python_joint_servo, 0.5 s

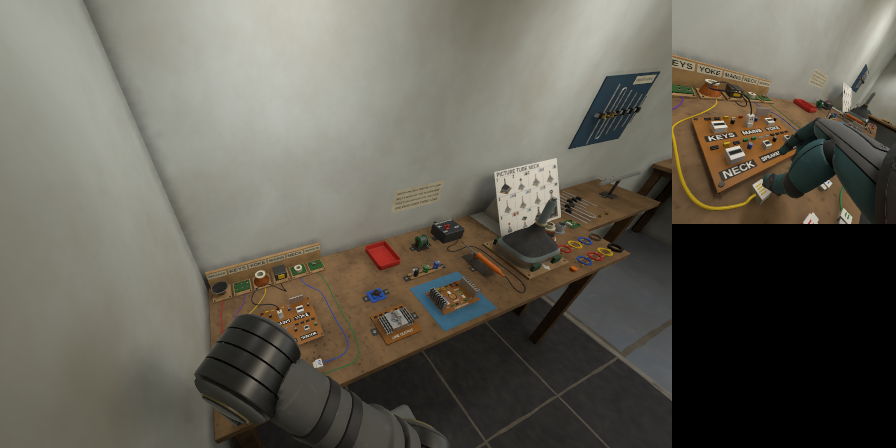R joints -51 43 -9 122 96 -50 10, 439 134 822, 47 1 -88, 46 -86 23, 20, tips 13 17 104, 13 62 105, 5 37 62. Torso joints 556. Base. Camera 20 126 1544, 74 -31 -59, -39 -92 0
arm.servo_j([-0.898, 0.746, -0.153, 2.131, 1.671, -0.864, 0.178])
arm.gripper.move(0.020)
arm.move_thumb(0.013, 0.017, 0.104)
arm.move_index(0.013, 0.062, 0.105)
arm.move_middle(0.005, 0.037, 0.062)
torso.move(0.556)
base.move(0.000, 0.000, 0.000)

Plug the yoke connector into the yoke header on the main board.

arm.servo_j([-0.858, 0.759, -0.117, 2.156, 1.760, -0.756, 0.587])
arm.move_index(0.013, 0.062, 0.106)
